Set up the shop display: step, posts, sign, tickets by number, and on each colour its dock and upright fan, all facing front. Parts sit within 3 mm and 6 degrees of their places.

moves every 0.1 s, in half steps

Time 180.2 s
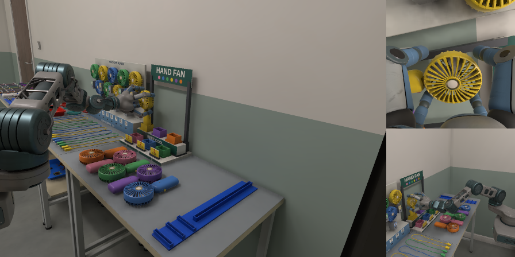C518 R443564547570500572559444442108t500437658i564500657m500564657r437500657e390531445

R497494494504500496500
hold
hold
hold
Rt500504500i495500500m500495500r505500500
hold
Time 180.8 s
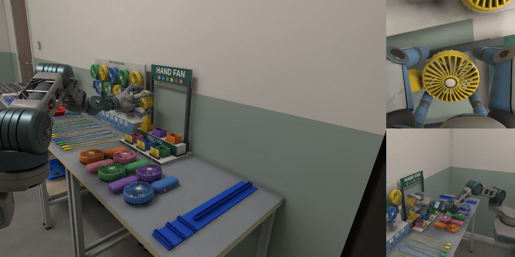C518 R443563546570498572559444441104t500439658i562500657m500562657r439500657e389531445

Rt500504500i495500500m500495500r505500500
Rt500505500i495500500m500495500r505500500
Ri495500500m500495500r505500500
Rt500505500i495500500m500495500r505500500
Rt500505500i495500500m500495500r505500500
Rt500506499i491500499m500491499r509500499
Rt500519496i471500494m500471494r529500494
Rt500531491i454500484m500453484r547500484
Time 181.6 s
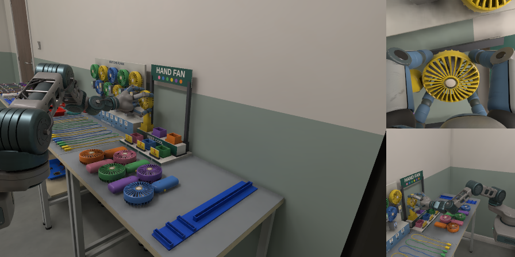C518 R443563546570498572559444441089t500447657i554500657m500554658r446500658e389531445

Rt500534489i449500479m500448479r552500479
hold
R501498501
R507496510495500506500
R513494515490498510500
R512500511490498510500
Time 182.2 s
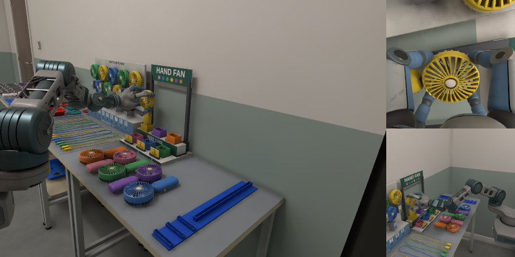C518 R445563548569504572561444444088t500447657i553500657m500554658r447500657e391529445

R506508503
R496508493501500499500
R488510486505500494500
R490508488504500496500
R496508496501502499500
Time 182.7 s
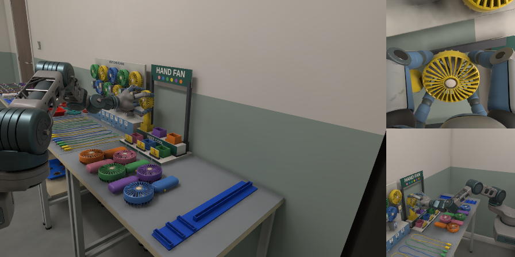C518 R443563547569501572560444443088t500447657i553500657m500554658r447500657e390530444

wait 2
Rt500525493i460500487m500460487r540500487
Rt500509499i486500498m500486498r514500498
Rt500499500i501500500m500501500r499500500
Rt500497500i503500500m500503500r497500500
Rt500495500i504500500m500504500r495500500
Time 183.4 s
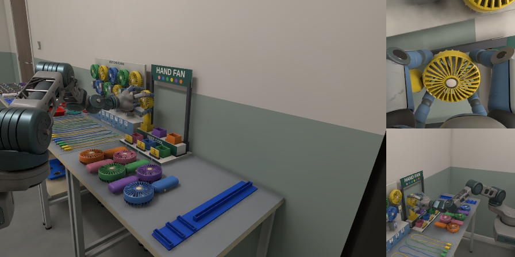C518 R443564547570501572560444442093t500445657i557500657m500557658r445500658e390530445

Rt500490500i508500500m500509500r491500500
Rt500492500i508500500m500509500
Rt500496500i505500500m500504500
Ri501500500r498500500
Ri499500500
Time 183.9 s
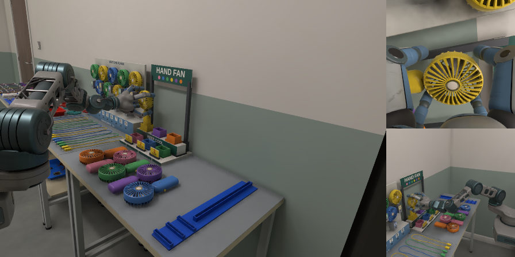C518 R443564547570501572560444443109t500437657i565500657m500565658r437500658e390530445

Rm500499500
Rm500499500
hold
hold
hold
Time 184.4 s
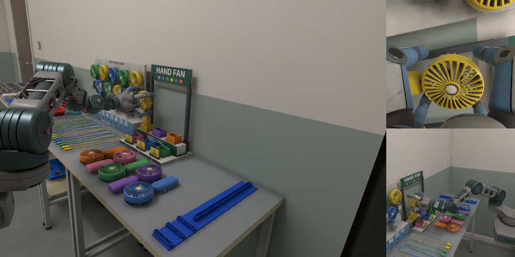C518 R443564547570501572560444443109t500437657i564500657m500564658r436500658e390530445

R496500493505502494500
R492498488511504491500
R490498488512504490500
R493498490510502490500
R494500495505502494500
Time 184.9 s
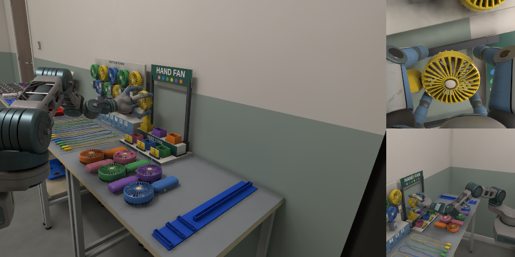C518 R442564544571491570555445437109t500437657i564500657m500564658r436500658e387535446

hold
hold
hold
Rt500506500i495500500m500495500r505500500
hold
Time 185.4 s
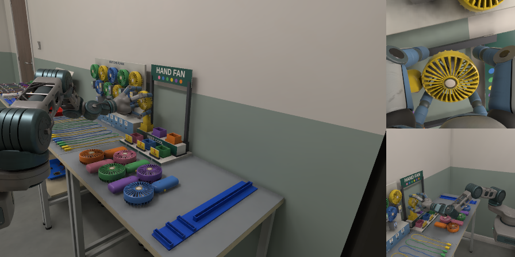C518 R441564544571490569554445436103t500440657i562500657m500562658r438500658e387536447

Rt500506500i495500500r505500500
Rt500505500i495500500m500495500r505500500
Rt500505500i495500500m500495500r505500500
Rt500505500i495500500m500495500r505500500
Rt500500501i495500500m500495500r500500499
Rt500499500i495500500m500500499r499500500
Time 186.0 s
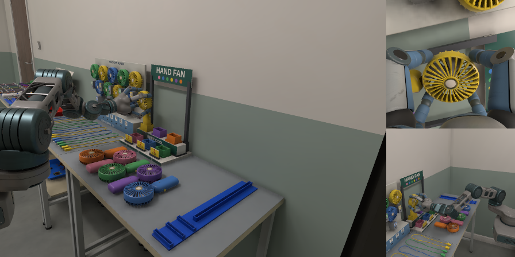C518 R441564544571490569554445436092t500445657i555500657m500557658r443500658e387536447

Rt500507499i491500499m500490499r510500499
Rt500522495i472500493m500470493r532500493
Rt500533490i454500483m500453484r549500483
Rt500535489i450500480m500448480r552500480
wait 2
R501500501499500501500
R506496508495498506500
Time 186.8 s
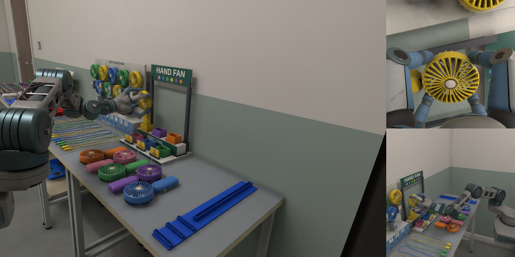C518 R442564544571491569554445437088t500448657i552500657m500554657r446500657e387536447

R513494515488496510500
R518494519485496513500
R516494518486496512500
R510500512490498510500
R503506506
